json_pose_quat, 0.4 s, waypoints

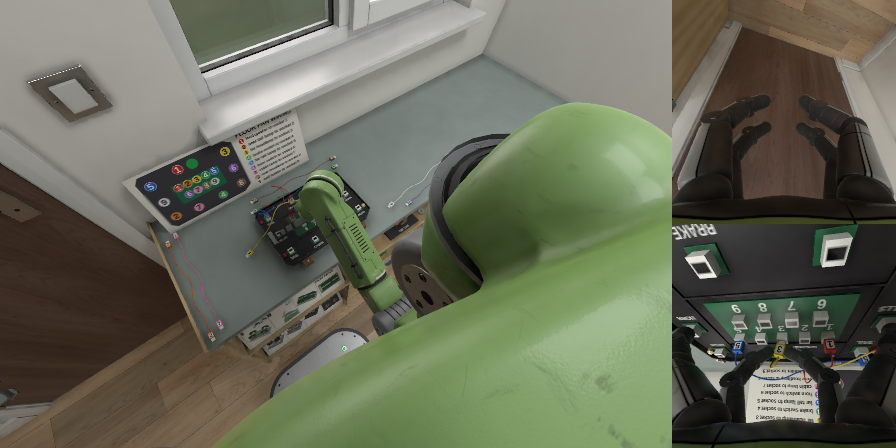R 472 -237 50, 43 -10 -90, 10 99 -6, 126, tips 18 -98 131, 18 104 128, -18 7 145, -18 -21 147. L 426 495 147, 48 13 -87, -27 96 0, 30, tips 18 23 147, 18 -23 146, -18 -23 147, -18 23 147. Base. Camera 84 -39 731, 39 -29 -87, -60 -80 0
{"right": {"position": [0.472, -0.237, 0.050], "rotation": [0.223, 0.041, 0.973, -0.041], "gripper": 0.126, "thumb": [0.018, -0.098, 0.131], "index": [0.018, 0.104, 0.128], "middle": [-0.018, 0.007, 0.145], "ring": [-0.018, -0.021, 0.147]}, "left": {"position": [0.426, 0.495, 0.147], "rotation": [0.256, -0.133, 0.957, 0.033], "gripper": 0.030, "thumb": [0.018, 0.023, 0.147], "index": [0.018, -0.023, 0.146], "middle": [-0.018, -0.023, 0.147], "ring": [-0.018, 0.023, 0.147]}, "base": [0.000, 0.000, 0.000]}

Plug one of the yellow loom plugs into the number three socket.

{"right": {"position": [0.475, -0.241, 0.062], "rotation": [0.225, 0.008, 0.974, -0.003], "index": [0.018, 0.103, 0.128], "middle": [-0.018, 0.007, 0.144]}, "left": {"position": [0.426, 0.496, 0.147], "gripper": 0.029, "index": [0.018, -0.023, 0.147]}, "base": [0.000, 0.001, 0.000]}
